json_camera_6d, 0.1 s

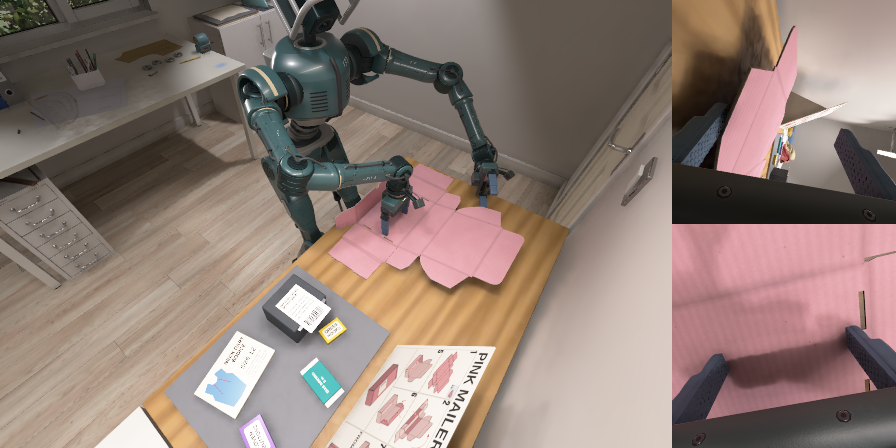R 195 -11 1040, 8 69 72, -63 60 -50, 110. L 487 -69 1008, -15 85 -51, -14 -53 -84, 100. Base. Camera 1621, -1 -65 -76
{"right": {"position": [0.195, -0.011, 1.040], "rotation": [0.773, 0.411, -0.483, -0.629, 0.595, -0.499], "gripper": 0.110}, "left": {"position": [0.487, -0.069, 1.008], "rotation": [0.979, 0.058, -0.197, -0.137, -0.531, -0.837], "gripper": 0.100}, "base": [0.000, 0.000, 0.000]}

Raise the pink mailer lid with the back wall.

{"right": {"position": [0.196, 0.000, 1.051], "rotation": [0.776, 0.407, -0.482, -0.625, 0.598, -0.501], "gripper": 0.110}, "left": {"position": [0.465, -0.044, 0.990], "rotation": [0.979, 0.057, -0.195, -0.136, -0.528, -0.838], "gripper": 0.100}, "base": [0.000, 0.000, 0.000]}
